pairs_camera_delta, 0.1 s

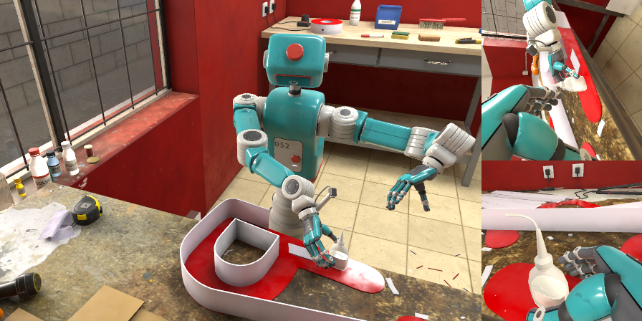R 200 195 807, 71 70 -7, -50 43 -75, 53, tips 10 -1 82, 14 62 83, 2 63 83, -8 63 81, -18 62 71. L 353 98 808, -6 100 2, 100 6 -1, 63, tips 10 8 81, 14 -69 82, 3 -70 83, -8 -70 80, -18 -68 68. Camera 605, 0 -87 -49

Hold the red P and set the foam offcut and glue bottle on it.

R: position x=-25 y=-30 z=+1 rotation rx=+0.0 ry=+0.0 rz=-0.1 grip=+9 thumb thumb_x=+0 thumb_y=-5 thumb_z=+0 index index_x=+0 index_y=+5 index_z=+0 middle middle_x=+1 middle_y=+5 middle_z=+0 ring ring_x=+0 ring_y=+4 ring_z=+0 little little_x=+0 little_y=+5 little_z=-2 | L: position x=-1 y=+0 z=+0 rotation rx=+0.1 ry=+0.0 rz=+0.0 thumb thumb_x=+0 thumb_y=+0 thumb_z=+0 index index_x=+0 index_y=+0 index_z=+0 middle middle_x=+0 middle_y=+0 middle_z=+0 ring ring_x=+0 ring_y=+0 ring_z=+0 little little_x=+0 little_y=-1 little_z=+0
